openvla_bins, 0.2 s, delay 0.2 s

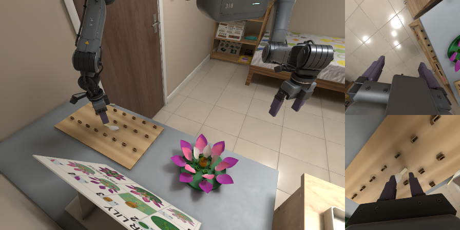R -327 16 815, 2 74 67, -49 -58 65, 35. L 430 -20 650, 2 74 67, -96 19 -19, 94. Base. Camera 1421, -2 -74 -67

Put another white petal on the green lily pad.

132 128 127 127 76 81 96 128 128 128 128 128 128 255 128 128 128
